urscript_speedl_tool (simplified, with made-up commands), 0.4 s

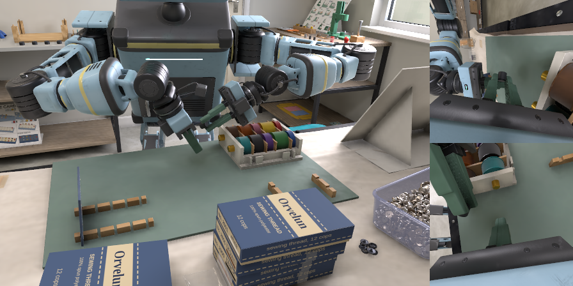R -37 395 787, 47 87 17, 35 0 -94, 0. L -11 353 843, -81 49 -32, 52 86 -1, 17. Base. Camera 454, 1 44 90, 100 -2 0

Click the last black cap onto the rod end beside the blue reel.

right: speedl(in_tool([0.103, 0.011, 0.083, 0.00, 0.00, 0.00]), a=5)
right: rq_move(255)
left: speedl(in_tool([-0.013, 0.089, -0.150, -0.03, -0.19, -0.70]), a=5)
left: rq_move(255)
set_base([0.000, 0.000, 0.000])
